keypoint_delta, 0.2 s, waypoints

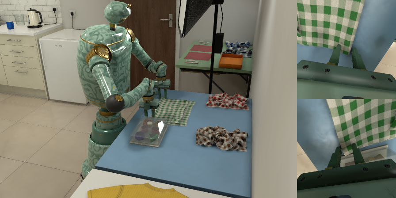R -8 834 1501, 6 100 -2, 95 -6 -31, 30. L 81 835 1803, 7 100 -3, -95 8 31, 30. Base. Camera 1638, -1 43 90, 100 2 0

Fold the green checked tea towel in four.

R500502500 L499501500501501501501501501 B500500500
